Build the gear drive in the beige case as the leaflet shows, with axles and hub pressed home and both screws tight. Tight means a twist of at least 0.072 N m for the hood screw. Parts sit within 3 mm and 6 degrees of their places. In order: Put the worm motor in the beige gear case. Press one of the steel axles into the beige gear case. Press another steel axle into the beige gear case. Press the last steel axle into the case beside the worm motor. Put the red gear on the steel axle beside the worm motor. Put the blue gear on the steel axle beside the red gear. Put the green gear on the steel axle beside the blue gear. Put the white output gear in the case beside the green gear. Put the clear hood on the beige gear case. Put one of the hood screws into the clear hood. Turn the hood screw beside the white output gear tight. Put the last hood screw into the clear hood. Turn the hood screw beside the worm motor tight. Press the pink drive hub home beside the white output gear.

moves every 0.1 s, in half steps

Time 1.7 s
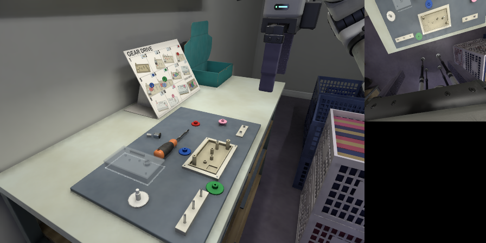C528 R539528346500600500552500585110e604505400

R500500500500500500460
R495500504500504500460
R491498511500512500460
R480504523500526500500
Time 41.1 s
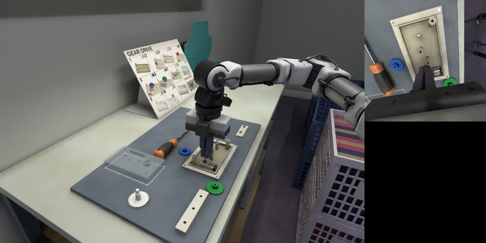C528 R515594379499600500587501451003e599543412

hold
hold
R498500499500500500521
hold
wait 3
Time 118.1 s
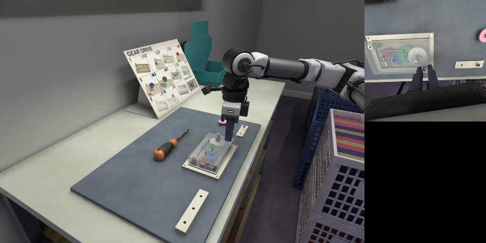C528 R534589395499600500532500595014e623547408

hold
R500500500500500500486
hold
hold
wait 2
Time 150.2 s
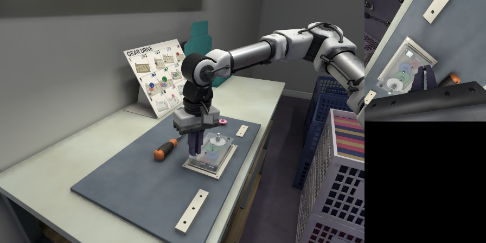C528 R507589376498600501405498468008e592521408

R505502496497612498500e499506502
R505502496498612499500
R502502497497614498500e497482493
R502502497497606498500
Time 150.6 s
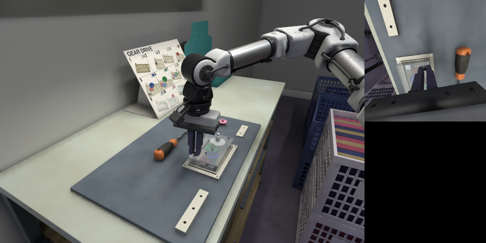C528 R507589376499600501413498548007e592518407

R502502497498566499500
R502502497498526499500
hold
hold
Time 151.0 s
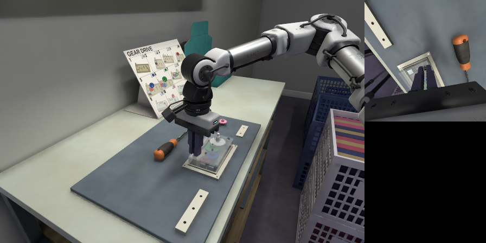C528 R507589376499600501425499566007e592516406

R500500500500500500500
hold
hold
hold
R500500500500500500510
R500500500500500500506
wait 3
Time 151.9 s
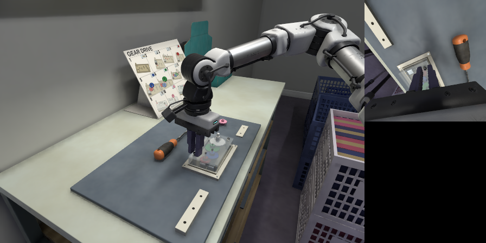C528 R507589376499600501425499566013e592516406

hold
R500500500500496500500
R501500498500460500500
R502502497501418498500
R501502498501394498500
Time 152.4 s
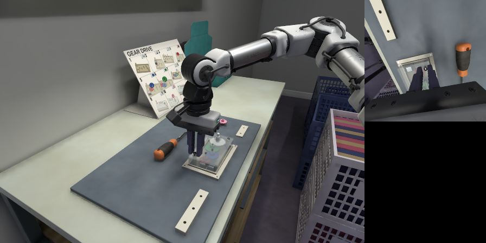C528 R507589376499600500413499550014e592518407

R500500500502388501500
R499500502502388501500
R500500500503388499500e498536511
R500500500503388499500
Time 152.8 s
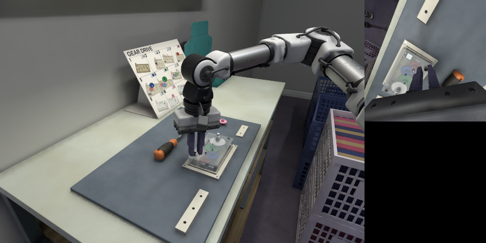C528 R507589376499600501408499461014e592525409

R500500500501388498500
R499498502500388500500
R500500500502388501500
R500502500502388501500
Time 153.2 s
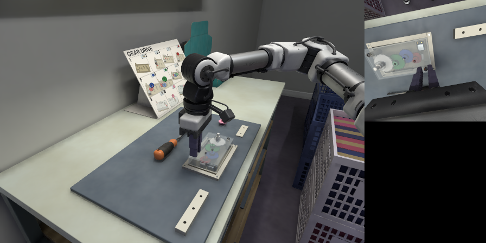C528 R507589376498600501457500410014e592531411

R500500500503388499500
R500500500503388499500
R500500500501386498500
R499500502500388500500e499530504
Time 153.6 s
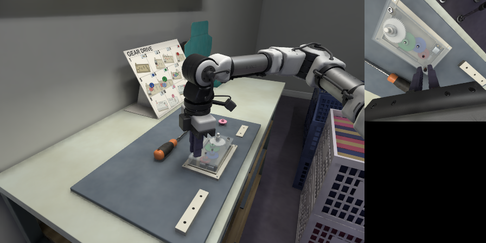C528 R507589376498600501547502412014e591535412

R499500502502388501500
R500500500502388501500
R501500498503388499500
R500500500503388499500
